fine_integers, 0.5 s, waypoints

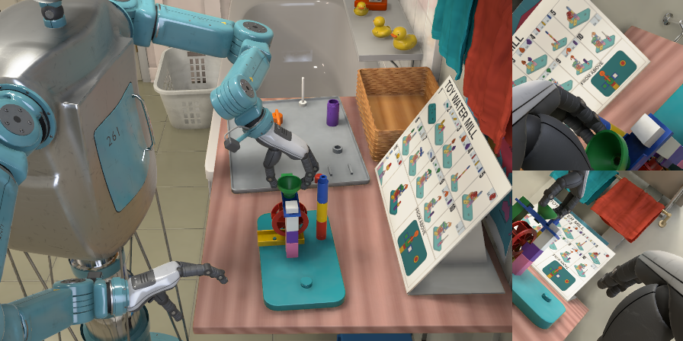R 310 -206 98, 60 30 -74, 66 34 67, 96, tips 15 -12 123, 21 106 124, 4 106 125. L 445 51 179, -1 3 -100, -99 -14 0, 45, tips 15 -17 124, 21 -76 125, 4 -76 126. Base. Camera 578 -925 930, -16 79 -59, 98 18 -4
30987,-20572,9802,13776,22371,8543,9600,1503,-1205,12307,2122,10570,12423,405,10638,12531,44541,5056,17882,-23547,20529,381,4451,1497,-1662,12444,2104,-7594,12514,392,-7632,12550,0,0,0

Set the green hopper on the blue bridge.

30987,-20569,9803,13775,22371,8541,9600,1500,-1198,12309,2123,10560,12426,403,10630,12534,44455,5410,18679,-23547,20531,381,5292,1474,-1226,12455,2108,-7997,12522,390,-8022,12563,14,-2,0
